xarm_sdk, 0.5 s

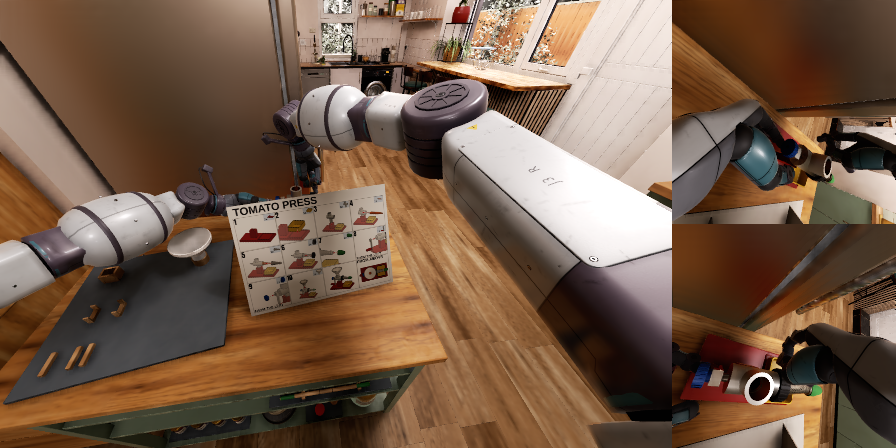R 907 -44 148, -48 -4 -87, 79 -44 -42, 0, tips 44 96 117, 41 136 150, 8 50 80. L 886 92 127, -8 -99 -13, -72 -3 69, 19, tips 20 -31 153, 22 -88 155, 9 -54 92. Base. Head -10 41. Camera 216 -14 593, 74 -13 -66, -17 -99 0
right.set_servo_cartesian([906.8, -43.8, 147.8, -154.5, 14.3, 67.7])
right.set_gripper_position(0)
right.move_thumb(44.0, 95.8, 116.7)
right.move_index(40.6, 135.8, 149.6)
right.move_middle(7.5, 50.2, 80.0)
left.set_servo_cartesian([886.3, 91.7, 126.7, 100.8, -45.5, -12.6])
left.set_gripper_position(137)
left.move_thumb(19.9, -31.2, 152.8)
left.move_index(22.2, -87.7, 154.6)
left.move_middle(9.0, -53.9, 92.4)
base.move(0.0, 0.0, 0.0)
head.move(-9.6, 40.9)

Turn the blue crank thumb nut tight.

right.set_servo_cartesian([905.5, -43.9, 148.7, -154.6, 14.3, 67.7])
right.move_thumb(43.9, 95.8, 116.7)
right.move_index(40.6, 135.6, 149.6)
right.move_middle(7.5, 50.3, 80.0)
left.set_servo_cartesian([919.7, 92.0, 133.7, 100.9, -45.4, -13.0])
left.set_gripper_position(132)
left.move_thumb(21.0, -29.9, 153.0)
left.move_index(22.9, -82.9, 154.1)
left.move_middle(8.9, -53.4, 91.8)
